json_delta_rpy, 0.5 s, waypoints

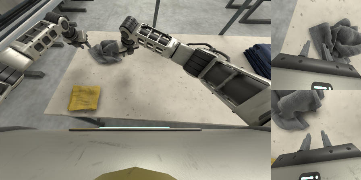R 565 50 888, 40 13 -91, 39 -92 3, 35. L 637 326 886, 47 -2 -88, 6 -100 5, 38. Base. Head 0 62. Camera 104 0 1275, 47 0 -88, 0 -100 0

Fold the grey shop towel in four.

{"right": {"position": {"x": 17.5, "y": 43.5, "z": -17.9}, "rotation": {"roll": 3.1, "pitch": -2.3, "yaw": -6.2}}, "left": {"position": {"x": 29.4, "y": 13.6, "z": -14.8}, "rotation": {"roll": 3.1, "pitch": -2.1, "yaw": 1.2}}, "base": {"forward": -0.2, "left": 0.0, "turn_left": 0.0}}
